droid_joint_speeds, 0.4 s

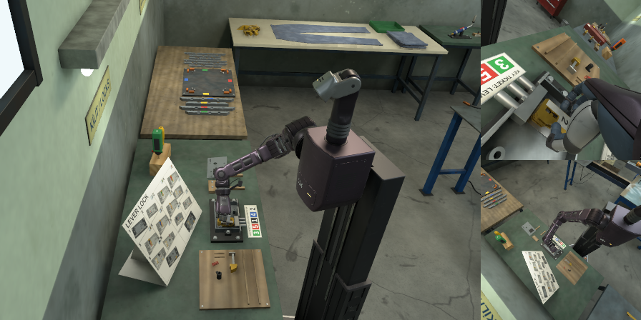R joints -21 47 -1 81 92 -66 -102, 248 -338 28, -2 2 -100, 23 97 1, 14, tips 14 21 91, 15 56 92, 6 38 54, -8 35 48, -18 35 44. Torso joints 927. Base. Camera 721 871 1270, -32 -75 -58, -94 34 7

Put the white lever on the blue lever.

[0.00, -0.02, 0.00, -0.03, 0.01, 0.00, -0.04, 1.00, 0.000, 0.000, 0.000, 0.000, 0.000, 0.000, 0.000, 0.000, 0.000, 0.000, 0.000, 0.000, 0.000, 0.000, 0.000, 0.000, 0.000, 0.000, 0.000]
